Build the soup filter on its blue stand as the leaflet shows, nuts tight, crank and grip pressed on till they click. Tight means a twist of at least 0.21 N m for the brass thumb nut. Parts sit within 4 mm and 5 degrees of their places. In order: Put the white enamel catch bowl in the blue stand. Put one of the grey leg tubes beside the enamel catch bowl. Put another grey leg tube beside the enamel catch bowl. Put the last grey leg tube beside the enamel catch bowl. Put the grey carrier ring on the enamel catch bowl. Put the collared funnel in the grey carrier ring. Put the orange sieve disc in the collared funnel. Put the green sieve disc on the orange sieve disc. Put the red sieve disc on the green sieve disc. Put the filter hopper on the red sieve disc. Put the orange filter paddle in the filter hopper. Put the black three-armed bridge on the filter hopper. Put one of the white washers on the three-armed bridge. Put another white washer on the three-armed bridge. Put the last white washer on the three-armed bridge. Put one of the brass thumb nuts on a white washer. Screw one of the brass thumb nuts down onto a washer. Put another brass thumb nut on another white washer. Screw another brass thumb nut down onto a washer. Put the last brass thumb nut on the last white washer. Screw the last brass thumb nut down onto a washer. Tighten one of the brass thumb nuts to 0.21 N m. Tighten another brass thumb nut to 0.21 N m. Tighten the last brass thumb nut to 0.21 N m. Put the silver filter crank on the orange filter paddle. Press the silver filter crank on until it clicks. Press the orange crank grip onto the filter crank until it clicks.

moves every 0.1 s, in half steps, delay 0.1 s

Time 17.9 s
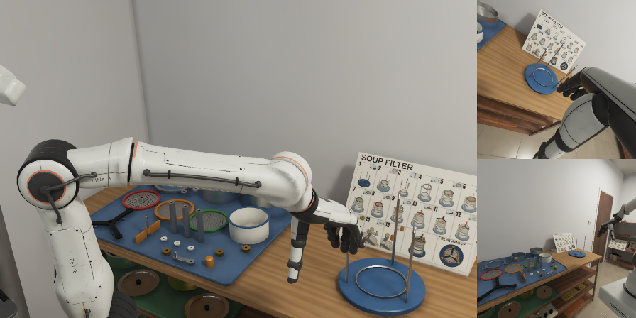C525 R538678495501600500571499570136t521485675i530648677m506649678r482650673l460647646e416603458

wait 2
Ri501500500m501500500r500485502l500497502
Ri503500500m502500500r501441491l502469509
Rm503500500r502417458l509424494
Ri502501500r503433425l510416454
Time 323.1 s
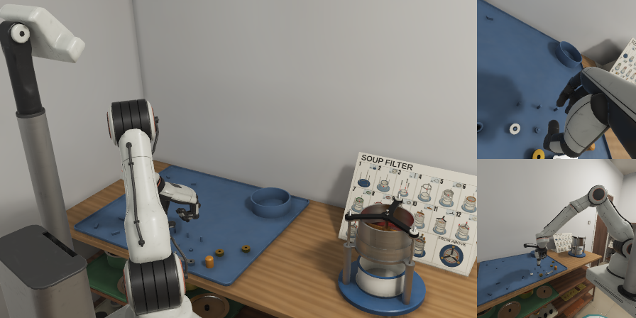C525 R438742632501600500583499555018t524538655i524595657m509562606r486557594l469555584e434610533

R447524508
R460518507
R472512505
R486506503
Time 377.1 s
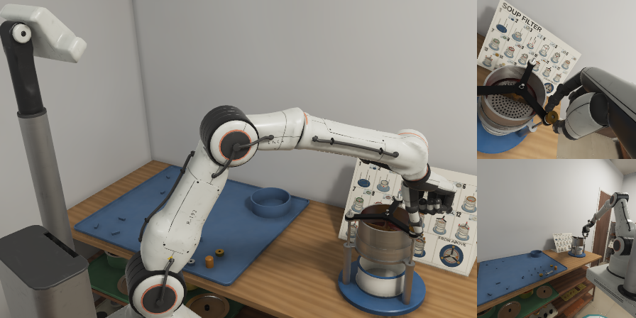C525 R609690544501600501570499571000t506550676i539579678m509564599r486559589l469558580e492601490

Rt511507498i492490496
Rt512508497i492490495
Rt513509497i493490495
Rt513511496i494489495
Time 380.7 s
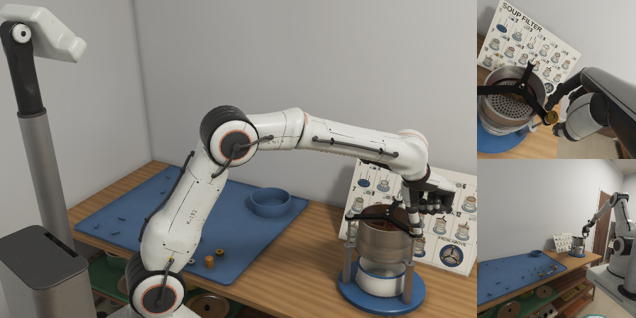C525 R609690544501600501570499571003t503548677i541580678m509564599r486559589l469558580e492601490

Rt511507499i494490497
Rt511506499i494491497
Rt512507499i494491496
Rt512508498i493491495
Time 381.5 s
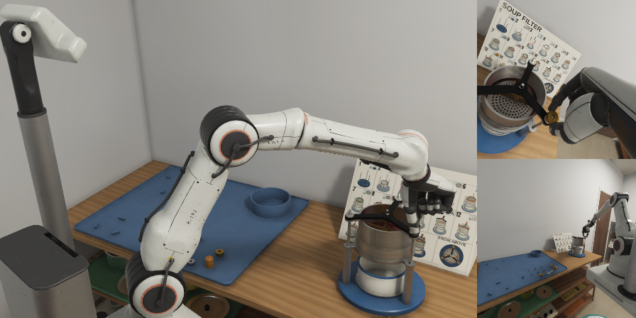C525 R609690544501600501570499571009t514544677i529585678m509564599r486559589l469558580e492601490

hold
Rt503499500i497500500
Rt501496500i498503500
Rt500495500i499504500
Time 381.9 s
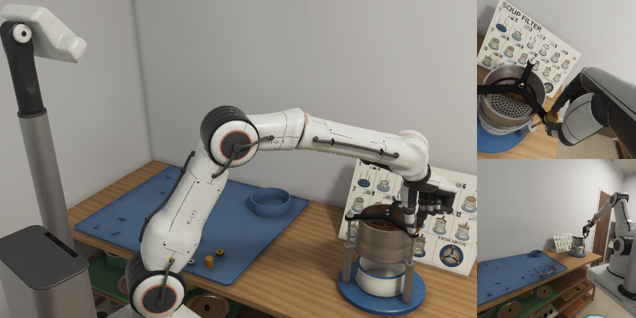C525 R609690544501600501570499571013t521542677i523587678m509564599r486559589l469558580e492601490

Rt497497500i504502500
Rt490501500i511499500
Rt484506500i515495500
Rt485509500i514492500
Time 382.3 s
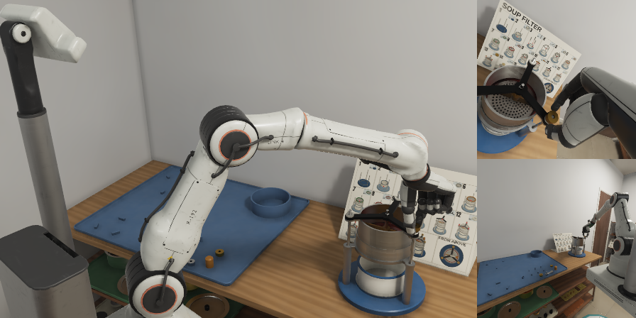C525 R609690544501600501570499571016t513539677i531588678m509564599r486559589l469558580e492601490

Rt493509499i507492499
Rt502511499i498490498
Rt509513499i493487497
Rt510512498i493487496
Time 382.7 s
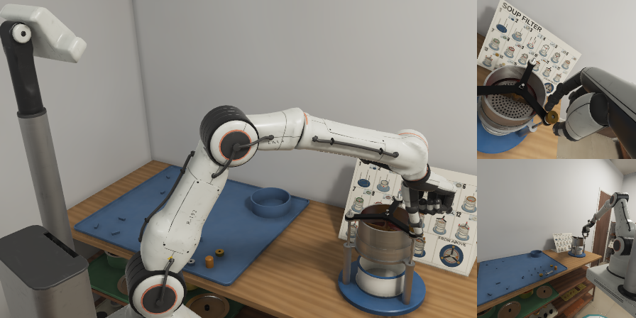C525 R609690545501600501570499571000t504550676i539579678m509564599r486559589l469558580e492601490

Rt511507500i495490497
Rt512507499i495491496
Rt513507499i494491496
Rt513508497i492491495
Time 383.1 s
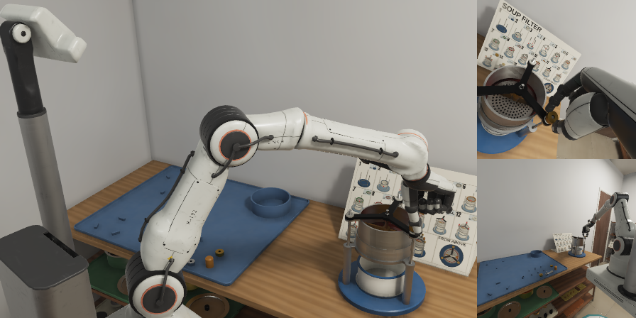C525 R609690545501600501570499571002t507549677i537580678m509564599r486559589l469558580e492601490

Rt514509497i492490495
Rt514510496i493489495
Rt513512496i494488495
R496498498t512513496
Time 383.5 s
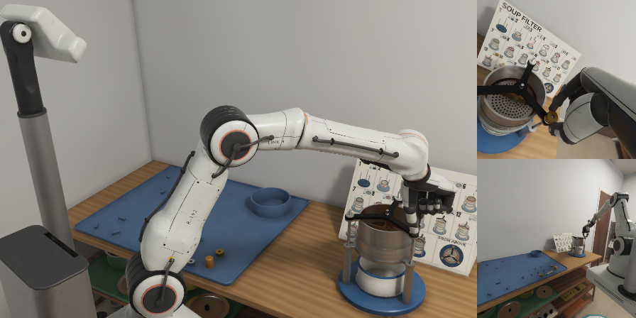C525 R609690544501600501570499571009t514544677i528584678m509564599r486559589l469558580e492601490

Ri498487496
Rt502498500i499502500
Rt500495500i500504500
Rt497495500i502504500
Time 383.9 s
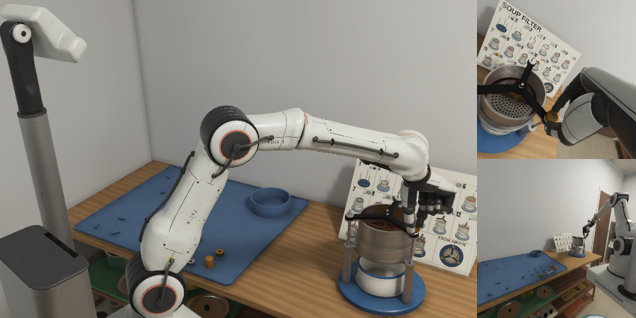C525 R609690544501600501570499571013t522541677i522587678m509564599r486559589l469558580e492601490

Rt491498500i507501500
R498498499t485504500i514497500
Rt483509500i515492500
Rt489510500i510491500
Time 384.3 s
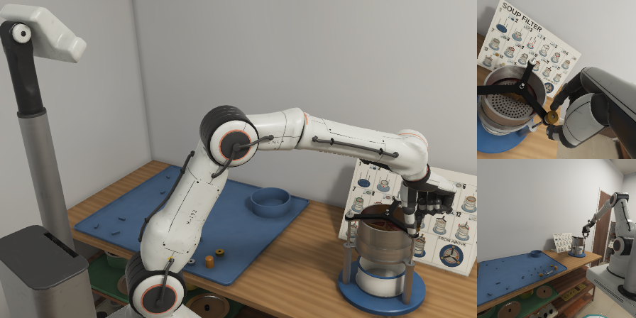C525 R609690544501600501570499571014t509540677i534587678m509564599r486559589l469558580e492601490

Rt499510499i502491498
Rt507512499i495488497
Rt511512498i493487496
Rt511507500i494490497
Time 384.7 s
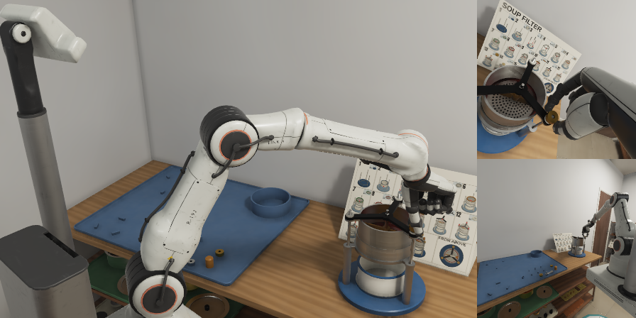C525 R609690545501600501570499571000t504551676i539579678m509564599r486559589l469558580e492601490

Rt512506499i494491496
Rt512506499i493491496
Rt512507498i493490496
Rt512509497i493490495
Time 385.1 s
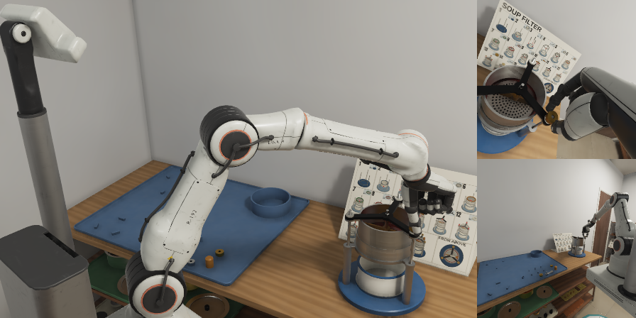C525 R609690544501600501570499571003t508548677i536581678m509564599r486559589l469558580e492601490

Rt513510497i493489495
Rt513511496i494488495
Rt511512496i495487495
Rt509514496
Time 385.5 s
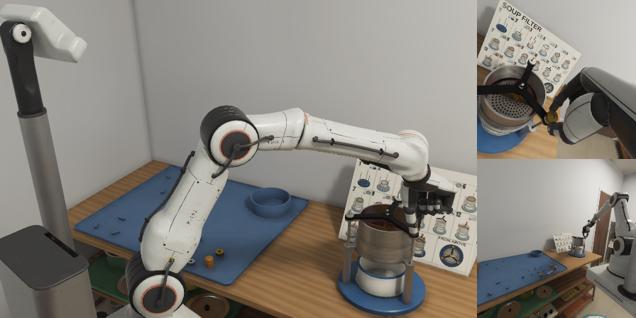C525 R609690544501600501570499571010t516544677i527585678m509564599r486559589l469558580e492601490

Rt503499500i497501500
Rt501496500i499504500
Rt500495500i500504500
Rt495498500i505502500
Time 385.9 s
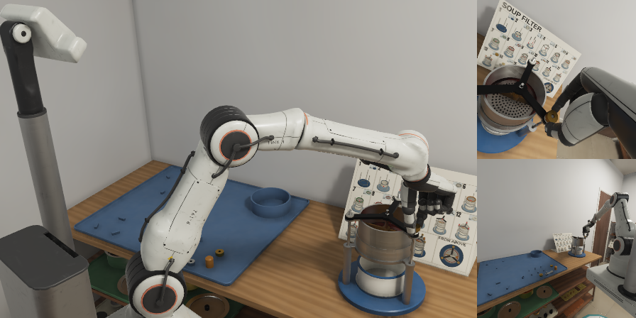C525 R609690544501600501570499571015t521540677i522588678m509564599r486559589l469558580e492601490

Rt488502500i512499500
Rt483507500i515494500
Rt486509499i513492499
Rt495509499i505491499
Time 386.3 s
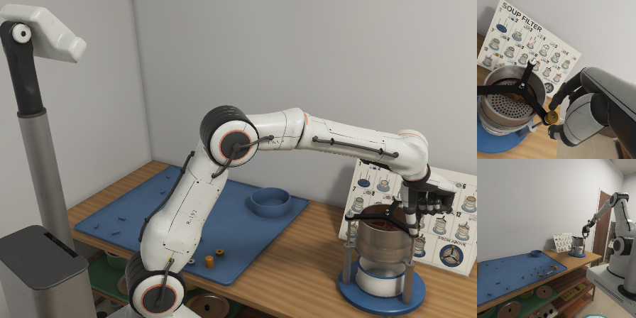C525 R609690544501600501570499571011t506542677i537585678m509564599r486559589l469558580e492601490

Rt504511499i497489498
Rt510513499i493487497
Rt512508500i494490497
hold
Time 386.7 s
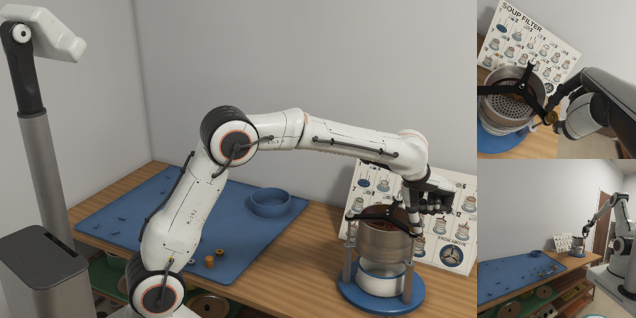C525 R609690545501600501570499571000t505551676i539578678m509564599r486559589l469558580e492601490

Rt511507499i494491496
Rt511507498i493491496
Rt512508497i492490495
Rt513509497i493490495
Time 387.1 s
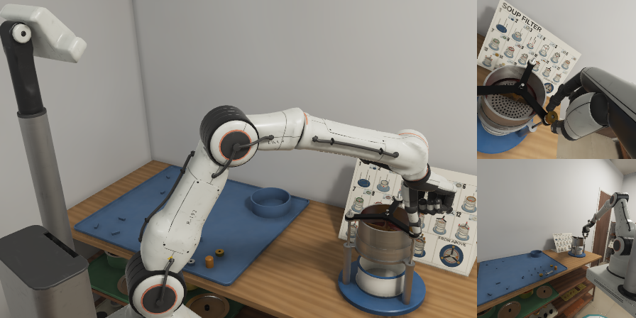C525 R609690544501600501570499571005t509547677i534582679m509564599r486559589l469558580e492601490

Rt513510496i493489495
Rt512512496i494488495
Rt511513496
Rt504499500i497500500
